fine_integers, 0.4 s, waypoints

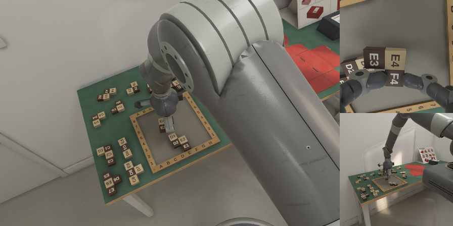R 649 175 65, 3 0 -100, 99 -11 3, 21, tips 0 -26 159, 30 95 176, 0 19 160, -30 95 176. Base. Camera 199 199 775, 56 -4 -83, -25 -96 -12
64855,17461,6490,23289,20771,319,2118,0,-2583,15870,3034,9494,17640,0,1864,16040,-3034,9493,17641,0,0,0

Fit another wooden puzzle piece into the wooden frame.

63435,12846,5029,20351,23708,279,644,0,-1794,15520,3034,9457,17657,0,677,15420,-3034,9457,17658,-1,-1,0
